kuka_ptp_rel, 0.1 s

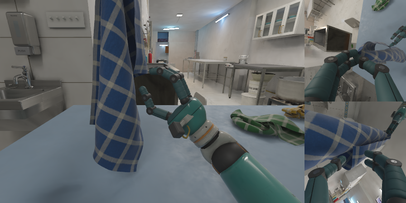R joints 31 -6 5 71 -54 59 69, 551 3 1028, 40 69 60, -30 -52 80, 41, tips 0 -30 146, 12 28 147, -12 29 147. L joints 109 55 -50 92 78 -85 62, 557 83 1331, 70 -27 -66, -70 -10 -71, 0, tips 0 5 144, 12 -2 146, -12 1 145. Torso joints 487. Base. Head 0 17. Camera 202 0 1089, 95 0 -30, 0 -100 0

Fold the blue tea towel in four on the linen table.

R: PTP_REL {A1 0.29, A2 -0.23, A3 -0.24, A4 0.10, A5 -0.16, A6 -0.55, A7 0.06}
R: GRIP(39.9)
